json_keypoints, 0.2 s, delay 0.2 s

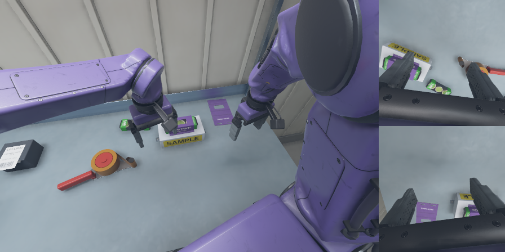R 333 -359 265, 0 0 -100, 0 100 0, 94. L 417 -81 308, 0 0 -100, 0 100 0, 94. Base. Camera 119 -35 705, 56 -29 -78, -46 -89 0
{"right": {"points": [333.0, -359.3, 384.5, 332.9, -416.2, 264.5, 332.9, -302.2, 264.6]}, "left": {"points": [416.9, -81.3, 427.9, 416.7, -24.3, 307.9, 416.8, -138.3, 307.9]}, "base": [0.0, 0.0, 0.000]}

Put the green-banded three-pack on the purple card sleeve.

{"right": {"points": [332.1, -359.0, 384.8, 332.1, -416.1, 264.8, 332.1, -302.1, 264.8]}, "left": {"points": [415.9, -81.1, 428.2, 415.9, -24.2, 308.2, 416.0, -138.2, 308.3]}, "base": [59.7, -4.8, -0.166]}
